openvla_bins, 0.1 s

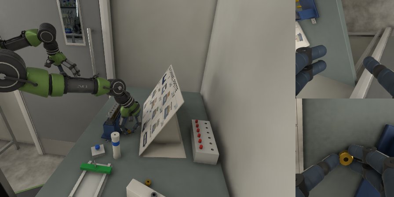R -88 152 800, -9 89 46, -97 2 -24, 12, tips 0 -16 146, 12 13 147, -12 13 147. L -407 -120 908, 51 75 42, -78 21 59, 50, tips 0 34 146, 12 -33 147, -12 -33 147. Base. Camera 533, 2 -88 -47

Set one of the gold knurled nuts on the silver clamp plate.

128 128 128 128 128 128 0 128 129 127 128 127 128 128 128 128 128 128 128 128 128 128 102 128 128 128 128 128 128 128 128 128 128 128 128
